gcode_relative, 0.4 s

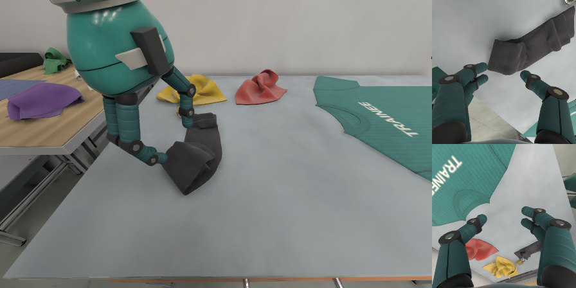R 411 -360 360, 0 1 -100, -82 57 1, 60, tips 0 -39 146, 12 38 147, -12 38 147. L 366 56 263, 13 -11 -99, 81 -57 17, 56, tips 0 37 146, 12 -36 147, -12 -36 147. Base. Head -3 43. Camera 191 -4 404, 73 -4 -68, -5 -100 0

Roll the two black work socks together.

T1 G91 G1 X0.0 Y0.0 Z0.0 A0.0 B0.0 C0.0 S60.3
T2 G91 G1 X-5.6 Y9.1 Z-24.9 A-5.9 B-7.5 C-8.8 S39.9
T2 M100 (thumb) 0.0 -9.5 -2.1
T2 M100 (index) 0.0 7.6 -1.5
T2 M100 (middle) 0.0 7.6 -1.5
